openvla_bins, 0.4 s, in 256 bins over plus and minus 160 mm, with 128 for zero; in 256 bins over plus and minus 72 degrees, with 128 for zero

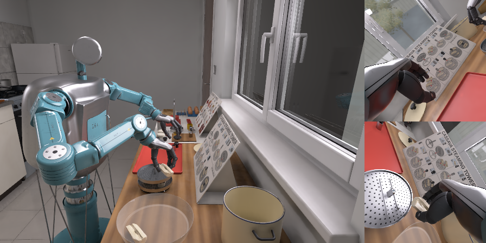R -74 187 910, 8 98 16, 87 -14 46, 28, tips 15 24 124, 20 65 125, 4 68 125. L -47 75 1218, 39 91 10, -83 31 46, 39, tips 14 -20 124, 21 -74 126, 4 -74 125. Base. Camera 573, 1 -96 -29

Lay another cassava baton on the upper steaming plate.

123 118 159 128 156 136 35 128 128 128 128 128 128 128 128 128 128 128 128 128 128 128 105 128 128 128 128 128 128 128 128 128 128 128 128
